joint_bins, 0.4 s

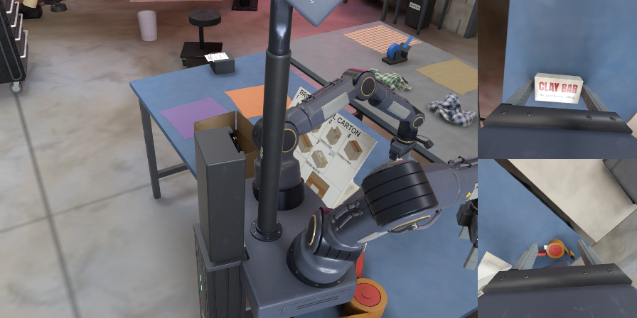R joints -67 -13 -64 113 -33 76 45, 329 -313 328, 0 0 -100, -53 -85 0, 80. L joints 13 72 -4 49 -19 56 -68, 633 317 16, 0 0 -100, -91 -42 0, 96. Torso joints 589. Base. Camera -352 -795 1083, 23 76 -61, 96 -29 1

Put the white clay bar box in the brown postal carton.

128 128 128 128 128 128 128 185 128 128 128 128 128 128 128 208 128 128 128 128
